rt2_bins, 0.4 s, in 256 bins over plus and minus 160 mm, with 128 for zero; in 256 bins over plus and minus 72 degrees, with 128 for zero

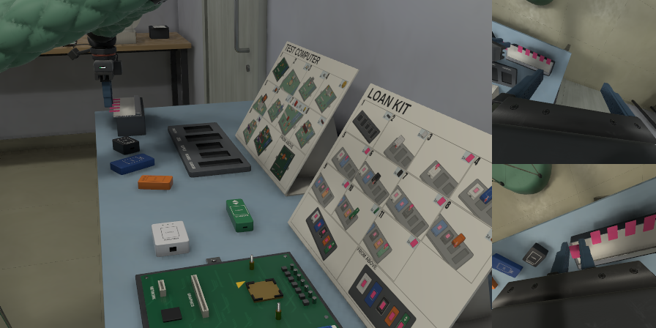R 554 222 101, 0 0 -100, 27 96 0, 19. L 532 520 358, 0 0 -100, 0 100 0, 110. Camera 323 -1233 466, 38 85 -36, 91 -41 0

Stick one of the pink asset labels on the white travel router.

0 126 61 132 128 128 71 221 128 128 128 128 128 128 0
